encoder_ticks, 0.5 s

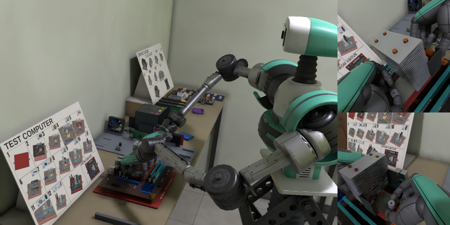R joints 97 63 -134 101 59 4 76, 488 -197 879, 0 65 -76, 100 3 2, 10, tips 15 29 124, 15 65 125, 6 44 74, -10 40 66, -21 40 59. L joints 55 13 -69 75 47 -50 23, 524 -100 863, -8 -16 -98, -80 60 -3, 11, tips 21 -27 109, 18 -63 108, 7 -43 74, -10 -41 66, -22 -39 60. Torso joints 320. Base. Camera 434 1057 1565, -1 -94 -35, -99 -3 10
3146,2767,524,3195,2723,2094,2911,10,15,29,124,15,65,125,6,44,74,-10,40,66,-21,40,59,2671,2197,1265,2901,2583,1480,2307,11,21,-27,109,18,-63,108,7,-43,74,-10,-41,66,-22,-39,60,320,0,0,2048

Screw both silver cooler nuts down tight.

3148,2765,521,3193,2723,2095,2912,11,15,29,124,15,64,126,6,44,74,-10,40,66,-21,40,59,2599,2142,1282,2987,2206,1251,2798,9,17,-30,106,17,-65,107,6,-43,75,-10,-41,66,-21,-39,59,320,1,0,2048
